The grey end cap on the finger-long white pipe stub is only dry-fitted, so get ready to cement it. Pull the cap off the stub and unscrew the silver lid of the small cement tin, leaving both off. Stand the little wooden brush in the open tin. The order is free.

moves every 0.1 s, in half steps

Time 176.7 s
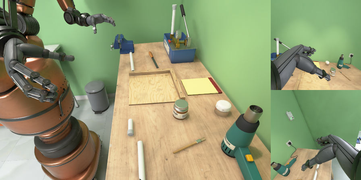C538 R466532311590543503500508400081t513490603i518589604m503590605r489590602e362468341 L461549442549540422413531461081t513510603i518411604m503411605r489410602e384474485

hold
R500504500 L500504500
R500514500e500514500 L500514500e500514500
R500528500e498530501 L500528500e497530499
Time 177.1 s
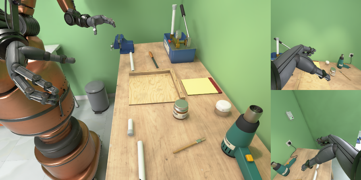C538 R466534311590543503500508400081t513490603i518589604m503590605r489590602e362469341 L461551442549540422413531461081t513510603i518411604m503411605r489410602e385476485

R500540500e500542500 L498542501e498542501
R499550498e503544498 L498550501e507546500
R498554501e506544498 L500552500e512548500
R501546502e503542498 L502546499e504544500
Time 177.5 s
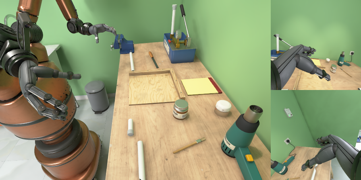C538 R466544311590543503500508400081t513490603i518589604m503590605r489590602e363479341 L461561442549540422413531461081t513510603i518411604m503411605r489410602e386485485

R500540500e500542500 L500540500e500542500
R498538501e498542501 L498538501e497540499
R497538499e498542501 L497538499e497540499
R500540500e500542500 L500540500e500542500
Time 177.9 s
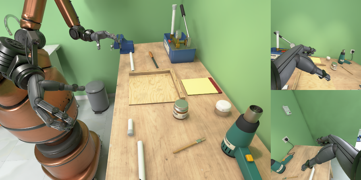C538 R466554311590543503500508400081t513490603i518589604m503590605r489590602e363488341 L461571442549540422413531461081t513510603i518411604m503411605r489410602e386494485

R502540499e500542500 L500540500e500542500
R500540500e500542500 L500540500e498542501
R499540498e498542501 L500540500e498542501
R498534501e494540502 L500534500e491538501
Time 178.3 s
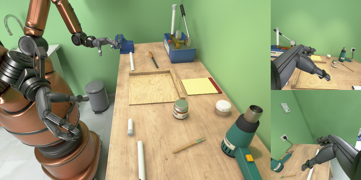C538 R466561311590543503500508400081t513490603i518589604m503590605r489590602e363497341 L461579442549540422413531461081t513510603i518411604m503411605r489410602e386503485

R500520500e492532503 L500522500e487528499
R500506500
hold
hold
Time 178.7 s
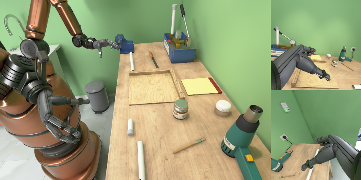C538 R466564311590543503500508400081t513490603i518589604m503590605r489590602e362501341 L461581442549540422413531461081t513510603i518411604m503411605r489410602e384507485

hold
hold
R514516515500496500500 L503502501504510491500
R532534527499490498500 L504506500508520483500
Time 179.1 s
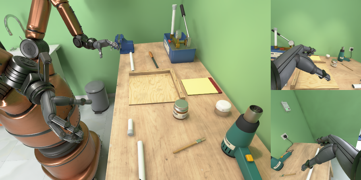C538 R468566313590543505502508400081t513490603i518589604m503590605r489590602e364501341 L461582442547539421413536466081t513510603i518411604m503411605r489410602e385508485

R548552538498486497500 L508508502509526480500
R555560546500484496500 L508508502509526480500
R558564551500484496500 L507508500509526480500
R558564551500482496500 L506508498510526479500
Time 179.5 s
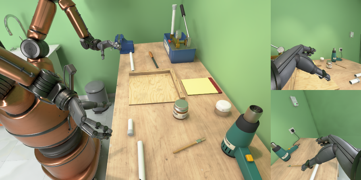C538 R480579323590541515514507401081t513490603i518589604m503590605r489590602e379506337 L462583442537539415415550486081t513510603i518411604m503411605r489410602e392512488

R561566551498482497500 L507508500510524479500
R561566551498482497500 L507506500509524480500
R561564551500482496500 L507506500510526482500
R561564551500482496500 L507506500511526481500
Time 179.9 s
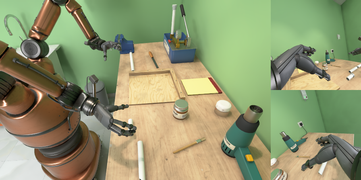C538 R494593335588538527527505404081t513490603i518589604m503590605r489590602e397517335 L464585442526541413422562506081t513510603i518411604m503411605r489410602e398517489

R561564551498482497500 L507506500511526481500
R561564551499482498500 L507506500511526481500
R561562551501482497500 L507506500513526483500
R562562553500482496500 L507506500513524483500
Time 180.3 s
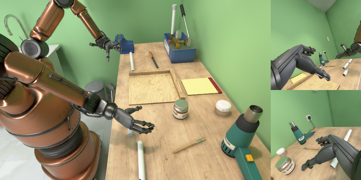C538 R507607346585537538540504408081t513490603i518589604m503590605r489590602e412531335 L465587442515546413435571527081t513510603i518411604m503411605r489410602e402521489

R562560553500484496500 L506506498513524483500
R562556553498484497500 L506506498514526484500
R558550551498484497500 L506504498515526483500
R552544545498486497500 L506504498515524483500
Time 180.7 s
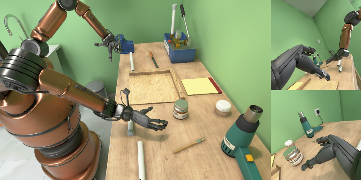C538 R519618356581535547550501413081t513490603i518589604m503590605r489590602e423546339 L466588442506553416448574543081t513510603i518411604m503411605r489410602e406525488

R543536537501488497500 L506504498515524483500
R535530530501490497500 L506506498516526485500
R526524522499492498500 L508506497516526485500
R518516517 L508504497515522486500
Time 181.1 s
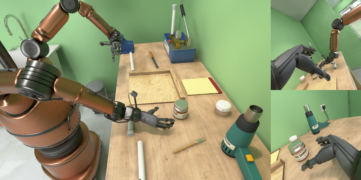C538 R528625364577534553557500418081t513490603i518589604m503590605r489590602e428556342 L468590442496564423469572562081t513510603i518411604m503411605r489410602e410528486

R508506509500498500500 L503502498509514492500
R502500503
R499500498
hold
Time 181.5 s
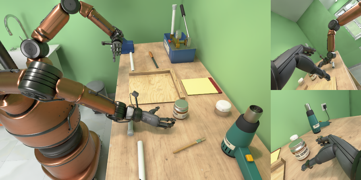C538 R528626364577534554557500418081t513490603i518589604m503590605r489590602e429558343 L468590442495566425474571565081t513510603i518411604m503411605r489410602e411528485

hold
hold
R520504506
R545512514
R557516523
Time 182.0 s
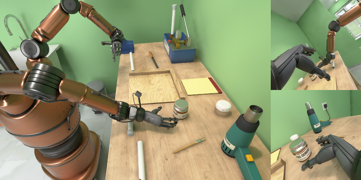C538 R533627366577534554557500418081t513490603i518589604m503590605r489590602e431561345 L468590442495566425474571565081t513510603i518411604m503411605r489410602e411528485

R559516526
R553512528
R545508526
R532504520
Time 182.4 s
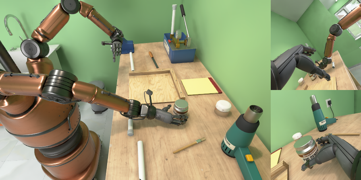C538 R545630371577534554557500418081t513490603i518589604m503590605r489590602e434572354 L468590442495566425474571565081t513510603i518411604m503411605r489410602e411528485

R522502517
R513500509
hold
hold
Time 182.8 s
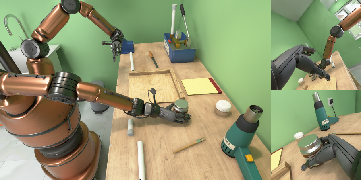C538 R548630374577534554557500418081t513490603i518589604m503590605r489590602e435575358 L468590442495566425474571565081t513510603i518411604m503411605r489410602e411528485

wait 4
R497498499
hold
hold
hold
Rt500505501i500495501m500495500r500495500
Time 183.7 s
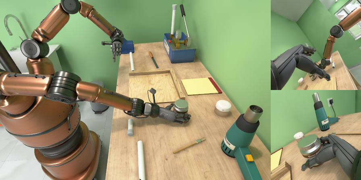C538 R548630373577534554557500418081t513490603i518589604m503590605r489590602e435575357 L468590442495566425474571565081t513510603i518411604m503411605r489410602e411528485

hold
Ri500494501m500495500r500495500
Rt500506500i500495500m500495500r500495500
Rt500506500i500495500m500495500r500495500
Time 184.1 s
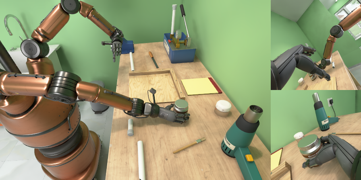C538 R548630373577534554557500418075t513496604i518582606m503584605r490584602e435575357 L468590442495566425474571565081t513510603i518411604m503411605r489410602e411528485

R500498500t500505500i500496500m500495500r500495500
Rt500505500i500496500m500495500r500495500
Rt500506500i500496500m500495500r500495500
Rt500503500i500496500m500495500r500495500
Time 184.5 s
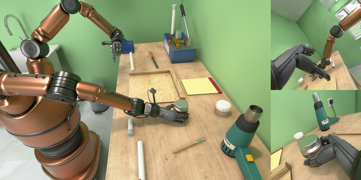C538 R548630374577534554557500418063t513502604i518576605m503577605r490577602e435575357 L468590442495566425474572565081t513510603i518411604m503411605r489410602e411528485

Rt500500501i500501500m500495500r500495500
Rt501522499i500490500m500495500r500498500
Rt503544491i500478498m500490499r500495500
Rt505557479i499469494m500485497r500492500
